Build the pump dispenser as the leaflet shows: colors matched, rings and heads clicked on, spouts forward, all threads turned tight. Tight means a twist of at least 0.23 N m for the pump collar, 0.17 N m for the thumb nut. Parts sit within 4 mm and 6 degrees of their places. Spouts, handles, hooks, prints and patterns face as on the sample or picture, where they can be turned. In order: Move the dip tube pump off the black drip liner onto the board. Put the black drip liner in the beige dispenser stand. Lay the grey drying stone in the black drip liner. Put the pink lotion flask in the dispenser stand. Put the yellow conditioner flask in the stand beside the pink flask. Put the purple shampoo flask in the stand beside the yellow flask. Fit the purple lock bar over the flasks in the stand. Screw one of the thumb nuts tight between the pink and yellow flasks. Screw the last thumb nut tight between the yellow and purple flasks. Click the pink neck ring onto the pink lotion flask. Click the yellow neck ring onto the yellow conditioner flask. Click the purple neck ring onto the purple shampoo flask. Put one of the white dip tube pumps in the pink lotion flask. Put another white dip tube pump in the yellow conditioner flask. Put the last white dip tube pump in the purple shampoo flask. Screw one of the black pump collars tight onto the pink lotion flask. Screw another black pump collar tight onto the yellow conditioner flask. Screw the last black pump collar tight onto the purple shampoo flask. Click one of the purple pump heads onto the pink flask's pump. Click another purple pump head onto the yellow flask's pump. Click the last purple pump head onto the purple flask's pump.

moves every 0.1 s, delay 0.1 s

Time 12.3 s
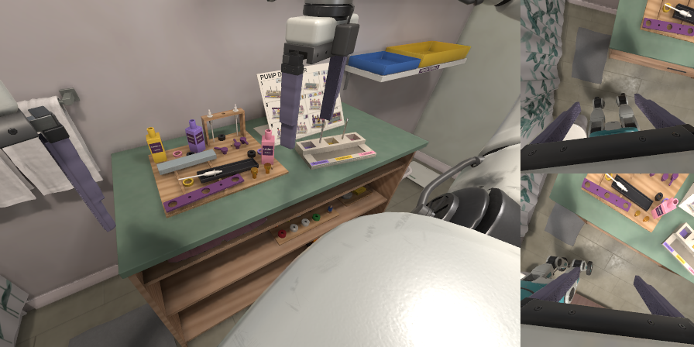C539 R523549346500600500565500576128e591502323 L443552281500600500564500577128e411490213 E450539

hold
L496502495500501500500
L489505488500503500500
L478508478500507500500
L468512468500511500500
L462514461500514500500e474516457
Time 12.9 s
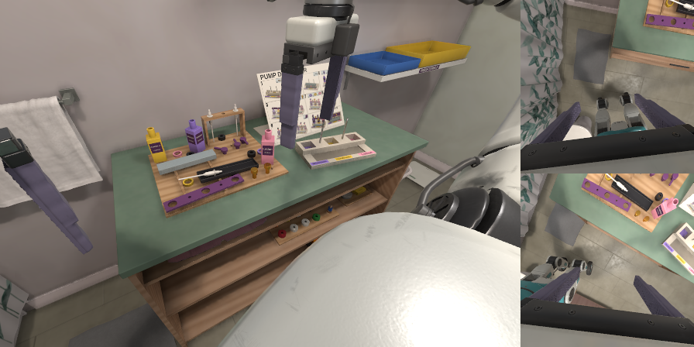C539 R523549346500600500565500576128e591502323 L432557270500600500574500568128e404494203 E450539

L459516458500517500500e477518452
L458516457499519500500e480522451
L458516456499520501500e484524452
L458516456499521501500e488525451
L458516456499522500500e493526452
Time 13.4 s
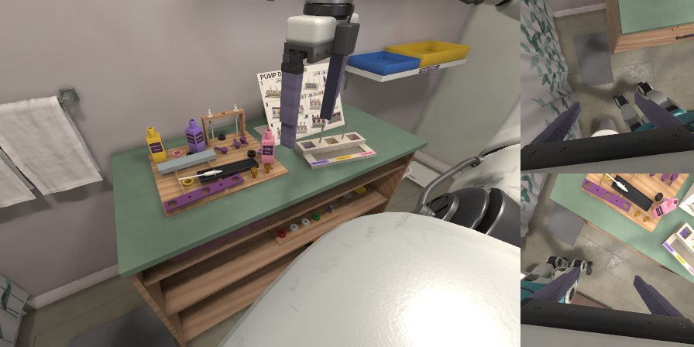C539 R523549346500600500565500576128e591502323 L412564248500600501592500540128e393506176 E450539

L458516457499522500500e498525453
L458516457499521501500
L458516457500520501500
L458516457499520501500
L459515458499518501500
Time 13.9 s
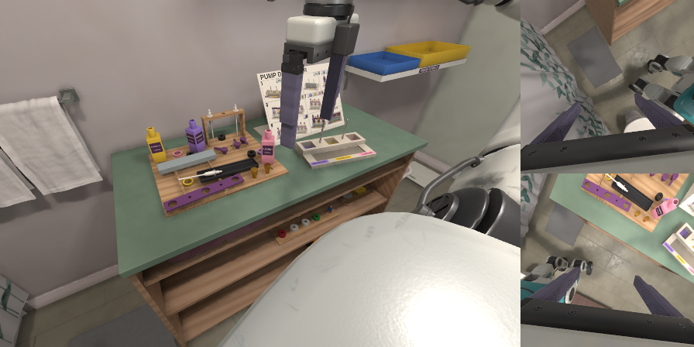C539 R523549346500600500565500576128e591502323 L387574223500600500600500498128e395521151 E450539

L461515460499515501500
L468512467500511501500
L476508476500508501500
L486505486
L494502495499502500500
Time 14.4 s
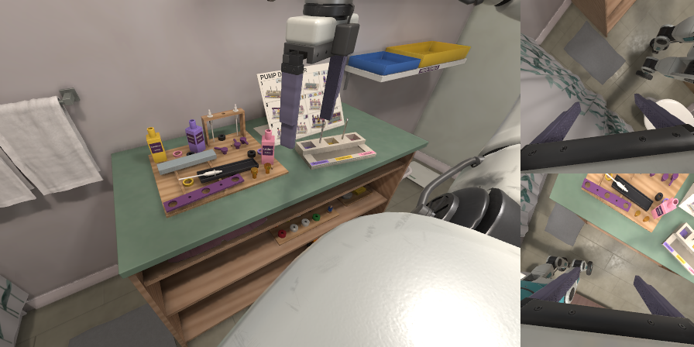C539 R523549346500600500565500576128e591502323 L374579209500600501599500483128e399528140 E450539

hold
hold
hold
R500497500e500497500 L501497500e501493499
R500490500e500490500 L500490500e501487499
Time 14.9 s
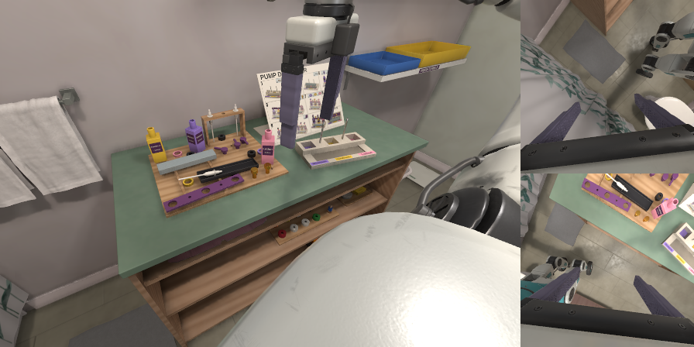C539 R523549346500600500565500576128e591503323 L374579209500600500598500482128e399528140 E450539

R500483500e500483500 L500483500e500482500
R500480500e500480500 L500481500e500480500
R500483500e500482500 L500483500e500482500
R500490500e500490500 L500490500e499489499
hold
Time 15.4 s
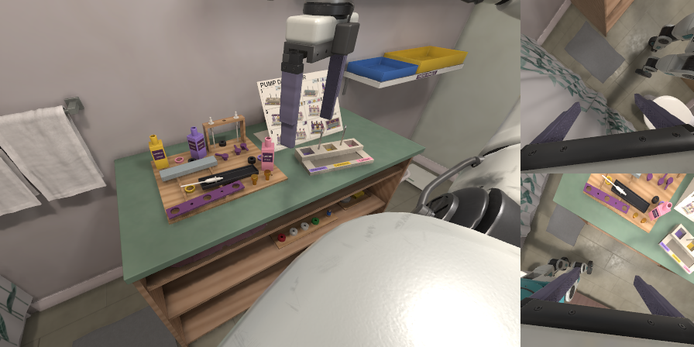C539 R523549346500600500565500576128e591502323 L374579209500600500598500482128e399527140 E450539

R500500500
hold
hold
hold
B500500496
B500500489
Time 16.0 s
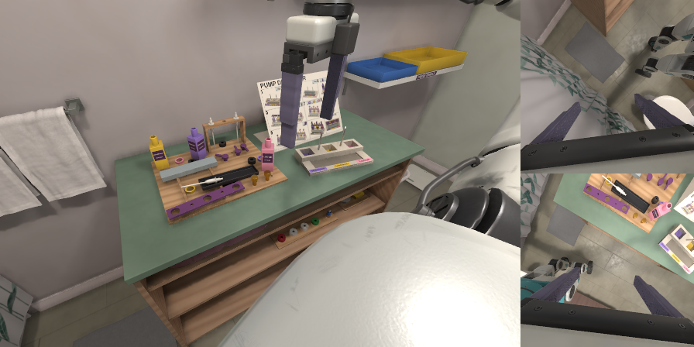C539 R523549346500600500565500576128e591502323 L374579209500600500598500482128e400527140 E450539

B500500481
B500500473
R501500500 L501500501 B500500466
B500500459
L500500501 B500500453
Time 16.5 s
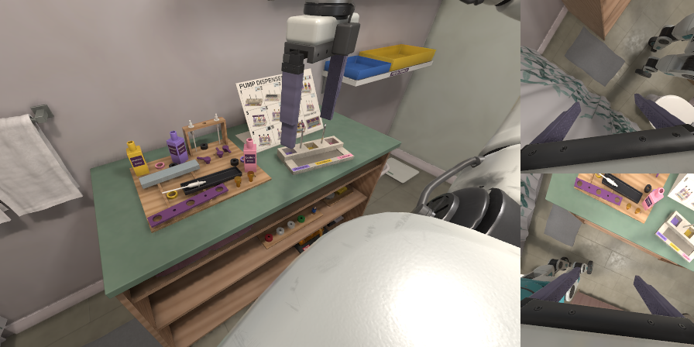C539 R523549346500600500565500576128e591502323 L374579209500600500598500482128e399527140 E450539

B500500447
L500500501 B500500441
R501500500 B500500436
B500500432
B500500428
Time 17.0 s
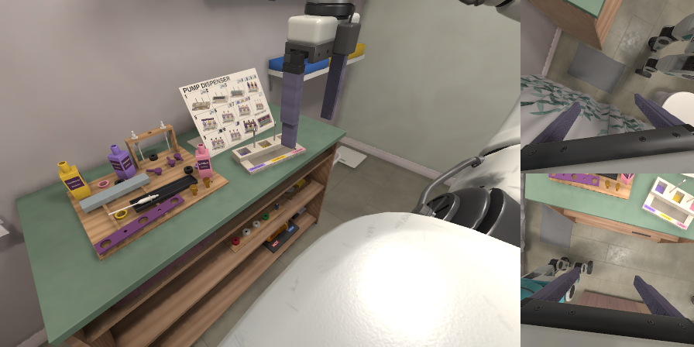C539 R523549346500600500565500576128e592503323 L374579210500600500598500482128e399527141 E450539

B500500424
B500500421
L500499501 B500500419
B500500417
B500500416
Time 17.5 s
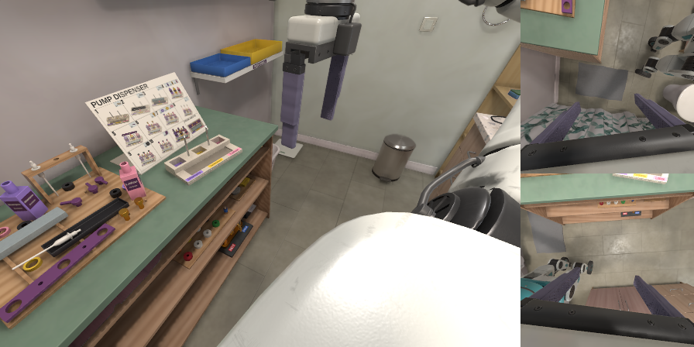C539 R523549346500600500565500576128e592503323 L374579210500600500598499482128e399526141 E450539

B500500416
B500500417
B500500419
B500500421
B500500424
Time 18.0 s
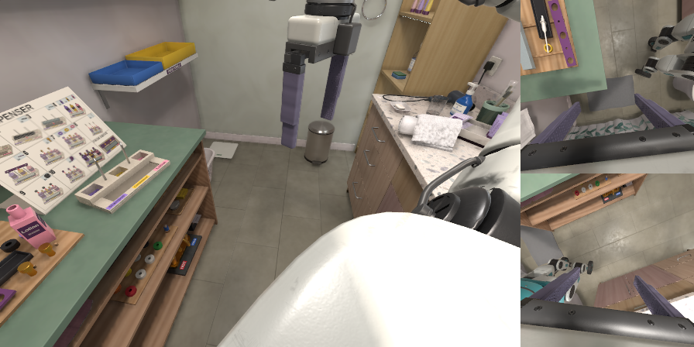C539 R523549346500600500565500576128e592503323 L374579210501600500598499482128e399526141 E450539

B500500427
B500500430
L500500499 B500500435
B500500440
B500500446
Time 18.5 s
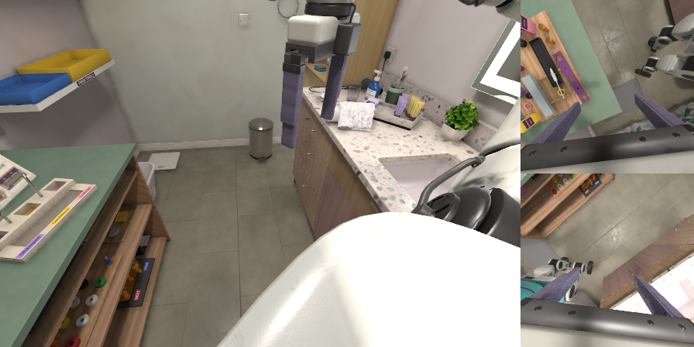C539 R523549346500600500565500576128e589503324 L374579210500600500598500482128e401526138 E450539

B500500452
B500500458
R499500500 B500500465
L500500499 B500500472
B500500480
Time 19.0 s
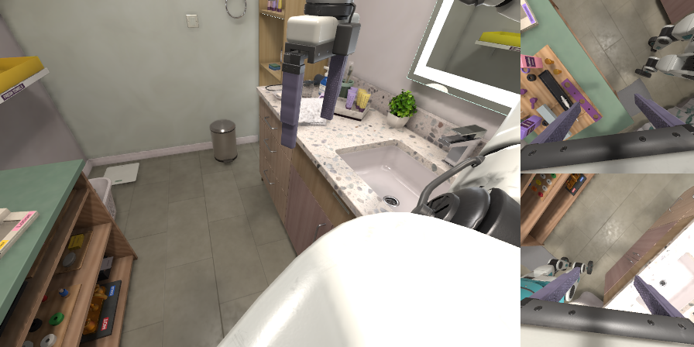C539 R523549346500600500565500576128e591502323 L374579209500600500598500482128e399527141 E450539

B500500487
R499500500 L500500499
hold
hold
hold
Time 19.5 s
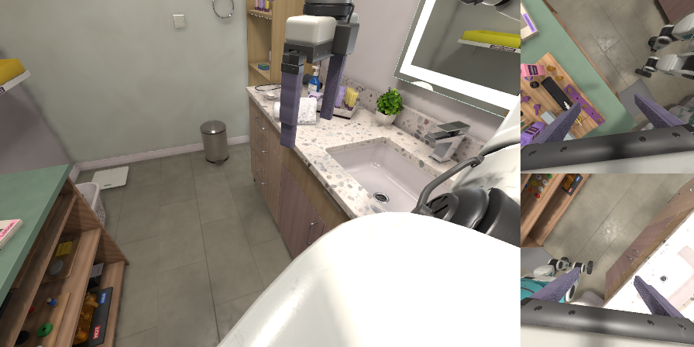C539 R523549346500600500565500576128e591502323 L374579209500600500598500482128e399527140 E450539

hold
B501500500
B506500500
B514500501
B523500501
B531500501
B538500502
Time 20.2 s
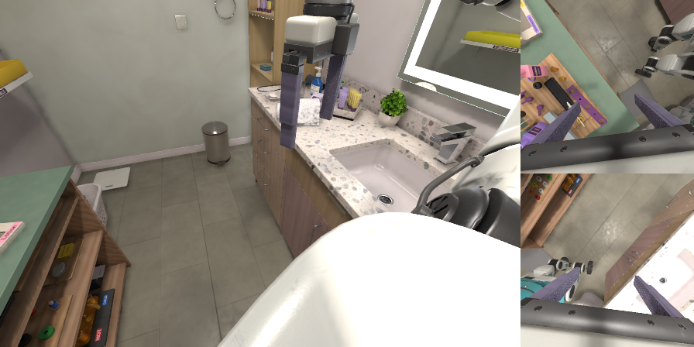C539 R523549346500600500565500576128e589502324 L374579209500600500598500482128e398527142 E450539

B545500502
B550500502
B556500502
B560500503
B564500503
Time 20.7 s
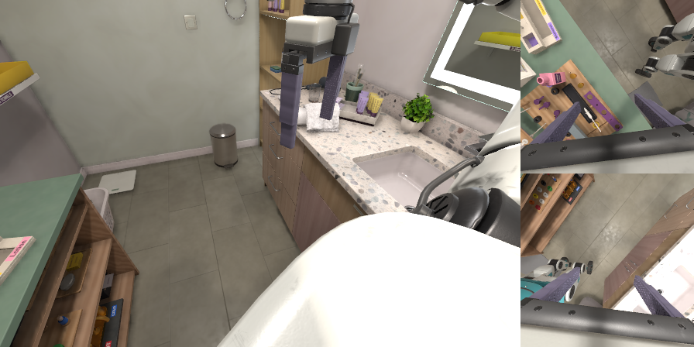C539 R523549346500600500564500576128e591502323 L374579209500600500598500482128e399527140 E450539

B567501503
B570501503
B571500503
B571500503
B570500503
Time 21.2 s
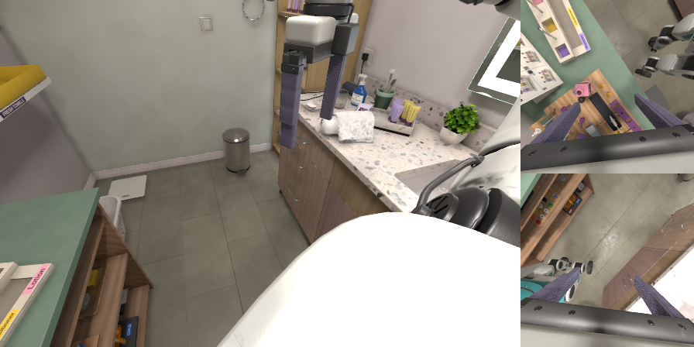C539 R523549346500600500565500576128e591502323 L374579209500600500598500482128e399527140 E450539

B568500503
B566500503
B563500503
B559500503
B554500503
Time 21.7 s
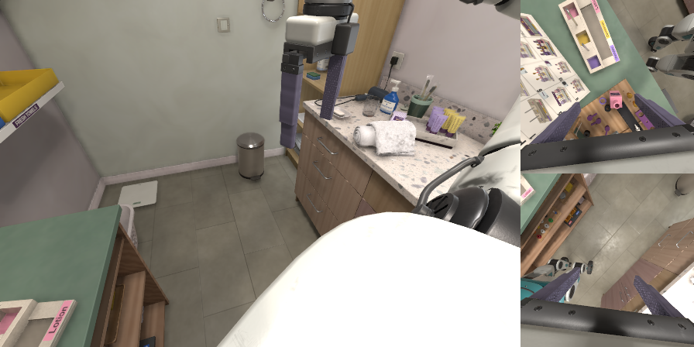C539 R523549346500600500565500576128e589502325 L374579209500600500598500482128e397527142 E450539

B548501502
B542501502
B535500502
B527499501
B520500501
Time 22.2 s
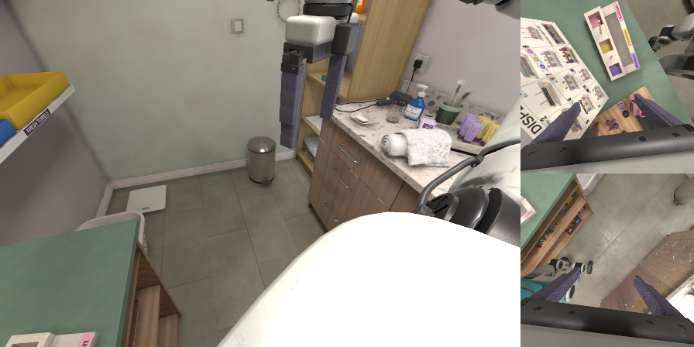C539 R523549346500600500565500576128e591502323 L374579209500600500598499482128e399527141 E450539

B512500501
B505500502
B500500511
B499500528
R499500499 L500500499 B500500546
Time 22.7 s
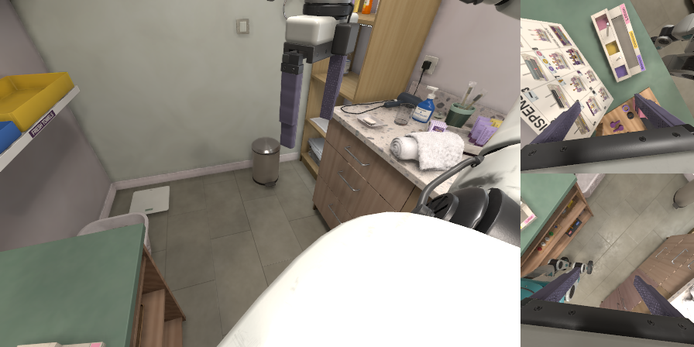C539 R523549346500600500565500576128e591502323 L374579209500600500598500482128e399527140 E450539

L499501498 B501500557
R498500500 B501500562
B500500560
B500500552
B500500537
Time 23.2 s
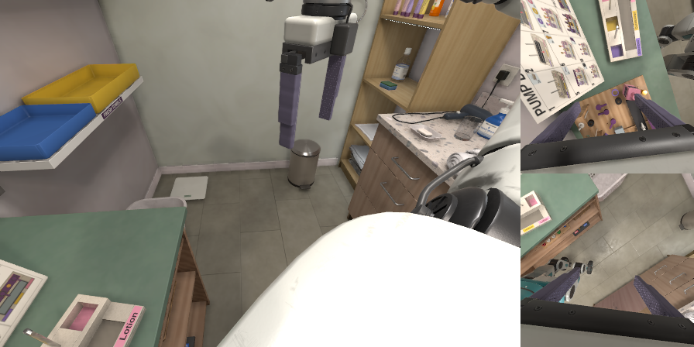C539 R522549346500600500564500576128e591502323 L374579209500600500598500482128e400527140 E450539

R501500501 L500500501 B500500518
hold
R502500500 L501499502
L500500501
hold
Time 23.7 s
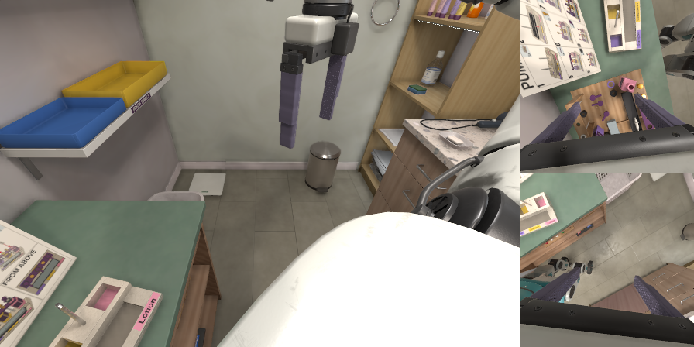C539 R523549346500600500565500576128e591502323 L374579209500600500598500482128e399527140 E450539

hold
hold
hold
E510500
E532500
E563499
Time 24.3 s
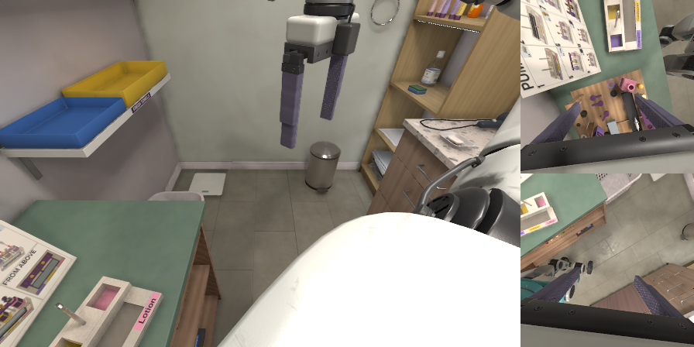C539 R528549345500600500568500574128e595502319 L373579214500600500598500478128e396527145 E452539

E595498
E623498
E643498
E653498
E652497
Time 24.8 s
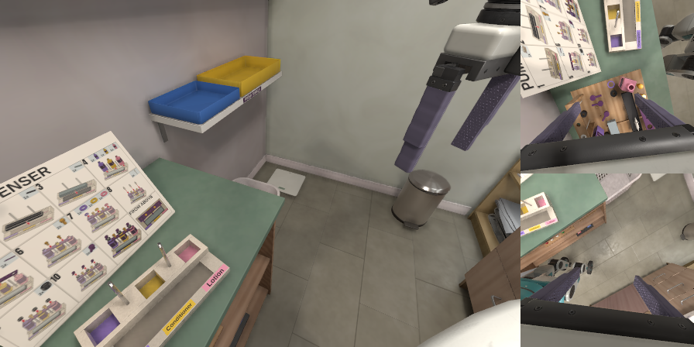C538 R584549313500600500596500527128e627502255 L384579284500600500571500430128e366527213 E484539

E640498
E619498
E589499
E554499
hold
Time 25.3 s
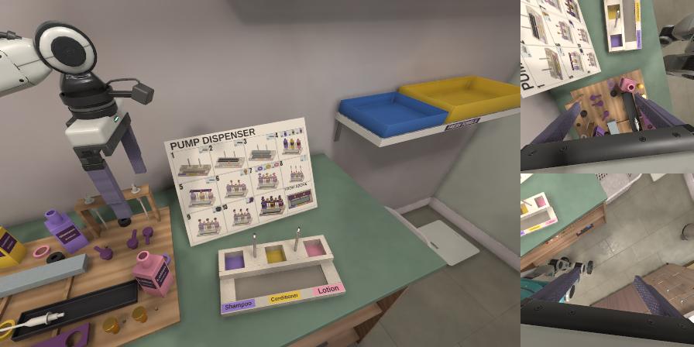C538 R617549240500600500591500459128e614502168 L445579346500600500510500400128e386527302 E524538

hold
hold
hold
hold
hold
L492503496500500500460
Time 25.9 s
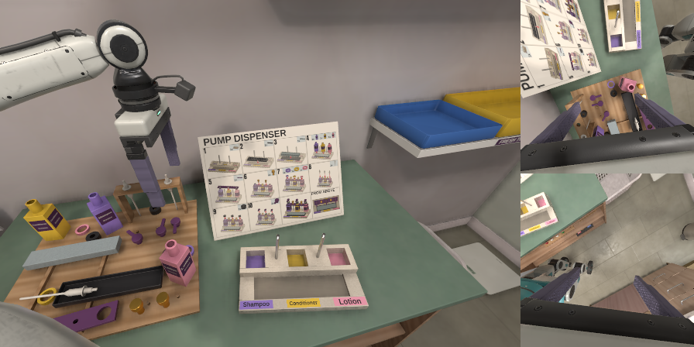C538 R617549236500600500590500456128e611503164 L448580347500600500506500400128e388527306 E526538

L483508491500500500460
L472513485500499501460
L464516481500498501500
L457519477499498501460
L454521475499498502460
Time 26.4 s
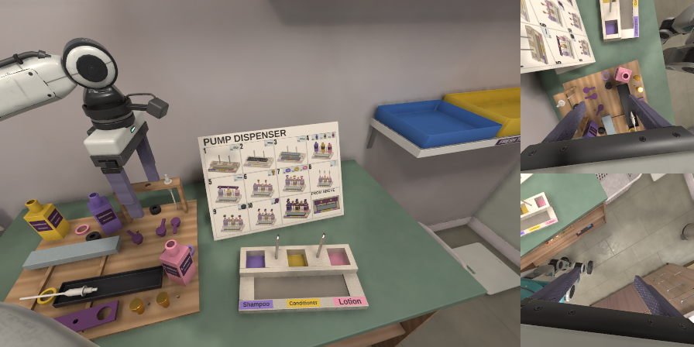C538 R617549236500600500590500456128e611503164 L433587339499600500508500400084e377535292 E526538

L453522475500498502460
L453522475500498502460
L453522475499498502472e486523451
L453523475499498502500e490514451
L454523476500497502500e492501449
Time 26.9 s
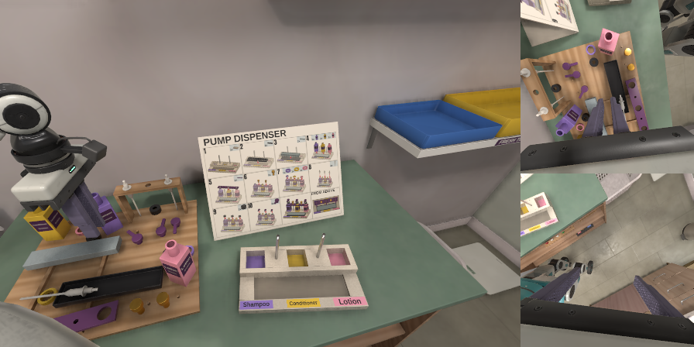C538 R617549236500600500590500456128e612503164 L407599325497600499512500401016e367547265 E526538

L453523475500497503500
L454524476
L456527477499498502500
L460530479e504505466
L466531482500498502500
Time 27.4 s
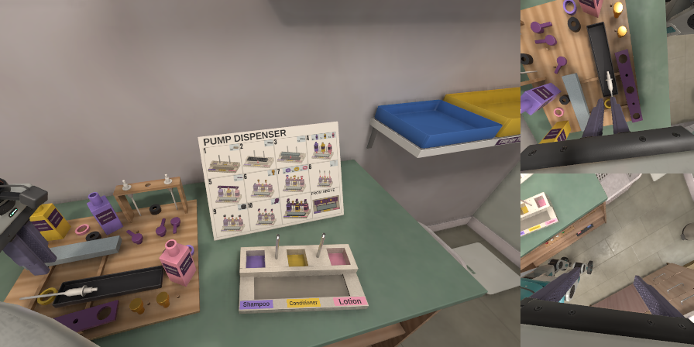C538 R617549236500600500590500456128e611503164 L381615312493600498517500401016e367547241 E526538

L478528489
L489523495
L496513498
hold
hold
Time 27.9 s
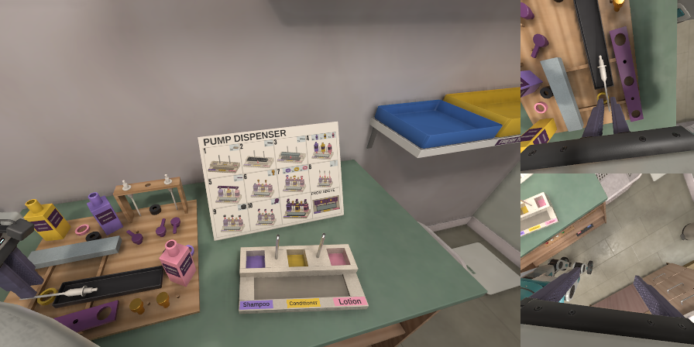C538 R617549236500600500590500456128e611503164 L376623309492600499517500402016e368547237 E526538

hold
hold
hold
L500506501
L500513501500499500500
L500518500e500504502
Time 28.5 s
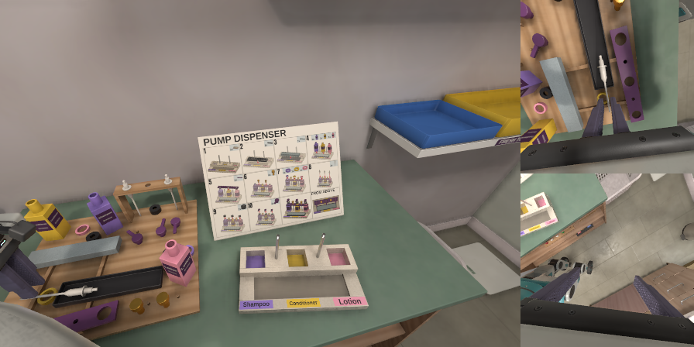C538 R617549236500600500590500456128e611503164 L376626310492600499518500402016e368548238 E526538

L500519500500499501500e500505501
L500517500e500504502
L500513500
L499507500
L500502500
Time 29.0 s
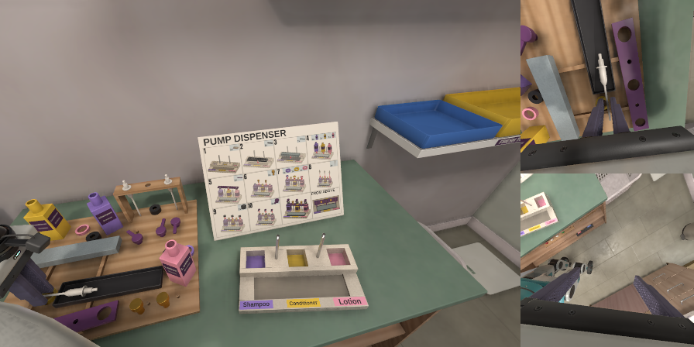C538 R617549236500600500590500456128e611503164 L376634310491600498519500402016e368549239 E526538

hold
hold
L500500500500500500484
hold
hold
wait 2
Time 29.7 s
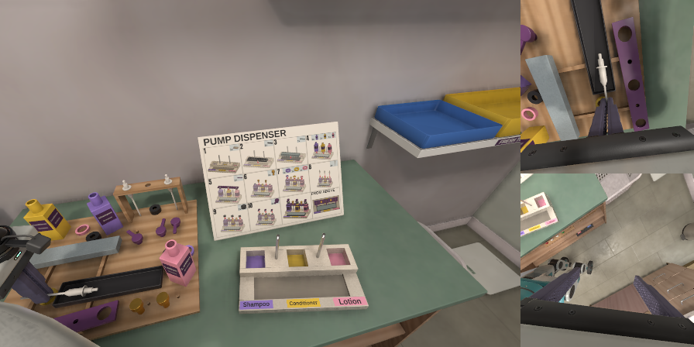C538 R617549236500600500590500456128e611503164 L376634310491600498519500402003e368549239 E526538

hold
L500492500
L502484501
L508484507500499499500
L516489515500498498500e498503516
L527495525501498498500e497504528
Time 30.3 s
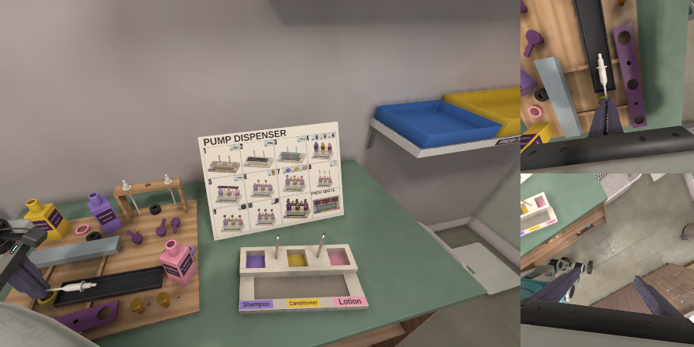C537 R617549236500600500590500456128e611503164 L380628313493600499520500402003e367549242 E526538

L535501532501498497500e497502538
L540506535501498496500e499499546
L539510535501498496500e501496545
L530516527501498497500e503495538
L519521518501498497500
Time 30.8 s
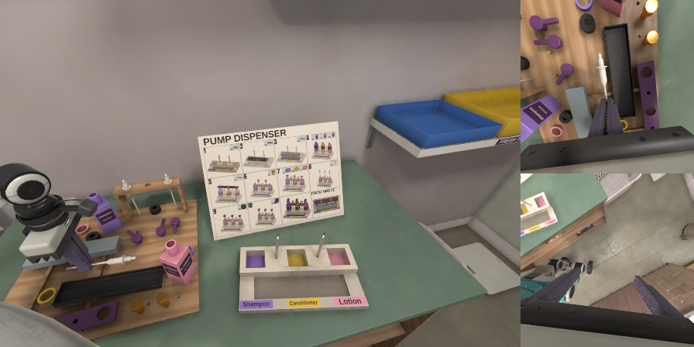C538 R617549236500600500590500456128e611502164 L399632329498600499524500403003e367547265 E526538

L509521509
L503517503e501493509
L501509500e500493504
hold
hold
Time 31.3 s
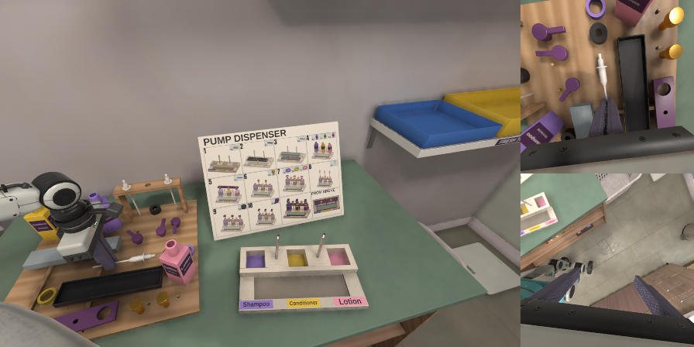C538 R617549236500600500590500456128e611502164 L401639332500600500525500403003e368545270 E526538

hold
L500500500500500500510
L500500500500500500506
hold
hold
hold
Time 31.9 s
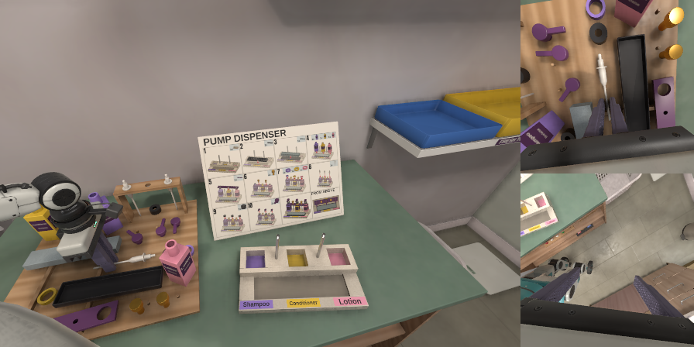C538 R617549236500600500590500456128e611502164 L401639332500600500525500403013e368545270 E526538

hold
L500499500
L500492500
L500484499
L502477496500500501500
